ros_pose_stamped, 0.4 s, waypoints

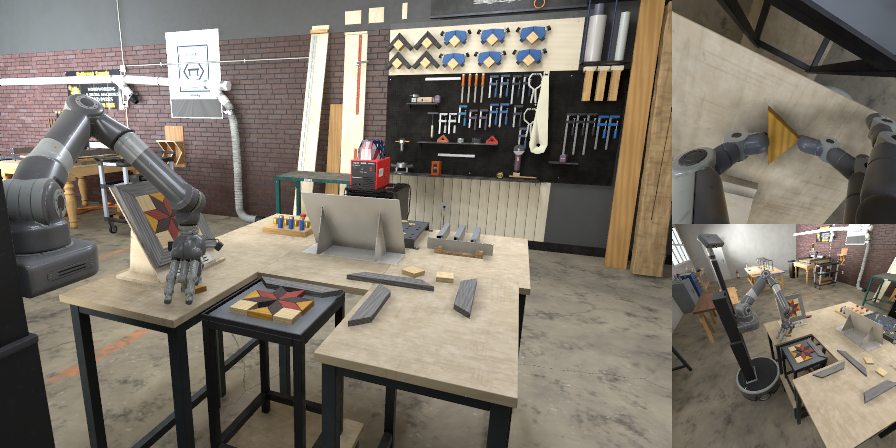R 413 -142 16, -6 -2 -100, -92 -37 7, 33, tips 0 -30 158, 30 110 168, 0 26 159, -30 112 167. Base. Camera -595 -1055 543, 90 38 -24, 39 -92 1
pose: {position: {x: 0.4134, y: -0.1422, z: 0.0159}, orientation: {x: 0.829, y: -0.558, z: -0.021, w: 0.027}}
gripper: {position: 0.0331}
thumb: {thumb_x: 0.0000, thumb_y: -0.0299, thumb_z: 0.1576}
index: {index_x: 0.0303, index_y: 0.1101, index_z: 0.1678}
middle: {middle_x: 0.0000, middle_y: 0.0265, middle_z: 0.1594}
ring: {ring_x: -0.0303, ring_y: 0.1118, ring_z: 0.1669}
base: {forward: 0.0000, left: 0.0000, turn_left: 0.000}

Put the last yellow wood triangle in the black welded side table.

pose: {position: {x: 0.4113, y: -0.1475, z: 0.0159}, orientation: {x: 0.826, y: -0.563, z: -0.018, w: 0.027}}
gripper: {position: 0.0372}
thumb: {thumb_x: 0.0000, thumb_y: -0.0323, thumb_z: 0.1576}
index: {index_x: 0.0303, index_y: 0.1107, index_z: 0.1675}
middle: {middle_x: 0.0000, middle_y: 0.0290, middle_z: 0.1595}
ring: {ring_x: -0.0303, ring_y: 0.1104, ring_z: 0.1681}
